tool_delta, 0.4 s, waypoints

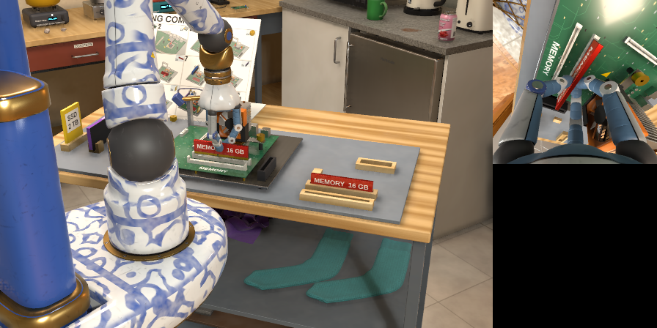R -66 564 1307, 2 100 -2, 37 1 93, 1, tips 0 -12 145, 6 5 144, -3 5 145. Base. Camera 638, -1 43 90, 100 2 0

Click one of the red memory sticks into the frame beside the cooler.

R500500509500502499542t500532476i466479465m534478460 B500500500
